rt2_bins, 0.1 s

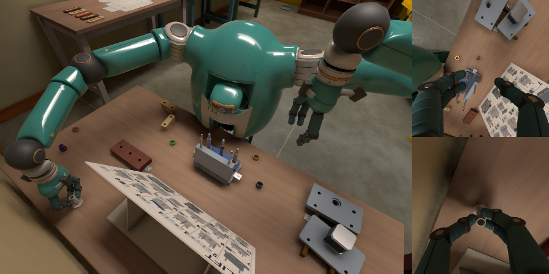R 601 -359 44, 0 1 -100, -95 -30 -1, 8, tips 0 -15 145, 12 9 146, -12 12 146. L 320 224 333, -1 0 -100, 98 21 -1, 50, tips 0 34 146, 12 -33 147, -12 -33 146. Base. Camera 723 106 682, -63 -19 -75, -34 94 6

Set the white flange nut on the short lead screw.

0 128 128 128 128 128 129 255 128 128 128 128 128 128 128 128 128 128 128 128 128 128 128 155 128 128 128 128 128 128 128 128 128 128 128 128
